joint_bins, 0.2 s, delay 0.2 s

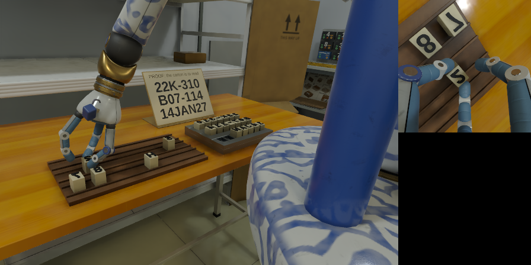R joints -61 50 0 95 44 32 -39, 243 523 46, -23 34 -91, 48 86 20, 34, tips 0 -25 146, 21 13 146, -22 13 146. Torso joints 519. Base. Camera -266 293 315, 93 -3 -37, -2 -100 5

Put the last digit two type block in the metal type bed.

128 115 122 135 127 136 128 21 128 130 127 125 126 126 132 126 126 128 128 128 128
